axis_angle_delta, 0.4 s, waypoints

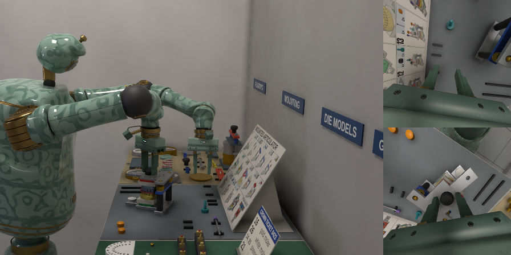R 409 17 986, -1 1 -100, -65 76 1, 39. L 599 93 962, -2 -19 -98, -100 10 0, 39. Base. Camera 441 -1476 1426, 7 98 -19, 100 -7 3

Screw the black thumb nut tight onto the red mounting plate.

right position: 0.0 0.0 0.0; rotation: -0.07 0.04 1.00 2.5; gripper: 1.8
left position: 0.0 0.0 0.0
base: 0.0 0.0 0.0
